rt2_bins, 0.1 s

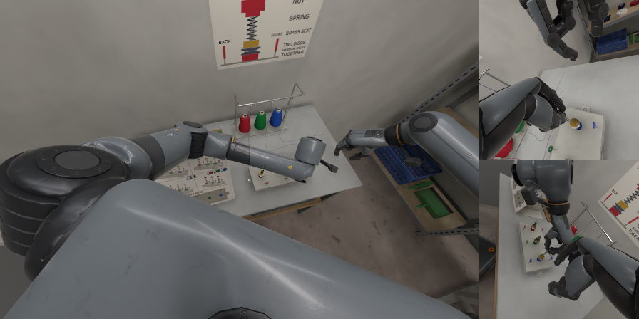R 531 -229 222, -1 0 -100, 15 99 -1, 21, tips 17 20 123, 26 72 125, 6 44 75, -13 40 67. L 518 -113 140, 0 -1 -100, -99 16 -1, 2, tips 17 -39 123, 24 -58 124, 6 -58 124, -14 -43 56. Base. Head 22 62. Camera 110 23 741, 44 17 -88, 37 -93 0

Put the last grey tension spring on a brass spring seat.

0 128 128 128 128 128 128 200 128 128 128 128 128 128 128 128 128 128 128 128 128 128 128 128 128 128 255 128 128 128 128 128 128 128 128 128 128 128 128 128 128 128 128 128
